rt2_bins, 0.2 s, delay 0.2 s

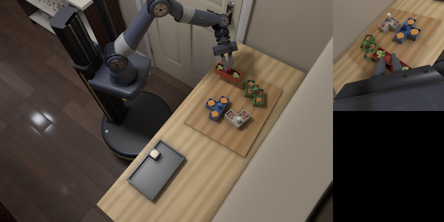R 612 163 127, 45 -60 -67, -80 -60 0, 21. Base. Camera 713 -660 1175, -26 41 -88, 92 38 -9

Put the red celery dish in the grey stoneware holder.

0 117 91 133 128 128 128 255 128 128 128
